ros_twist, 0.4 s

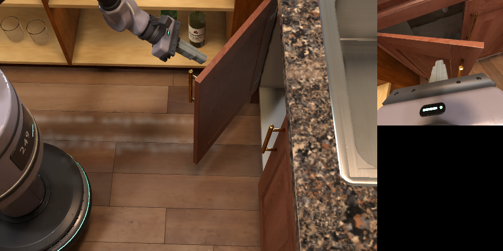R 593 281 691, 79 -10 -60, -12 -99 0, 0. Camera 581 -466 1753, -1 45 -89, 100 3 0

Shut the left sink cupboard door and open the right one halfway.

twist: {linear: {x: 0.093, y: -0.063, z: 0.011}, angular: {x: -0.01, y: -0.04, z: 0.02}}
gripper: {position: 0.000}
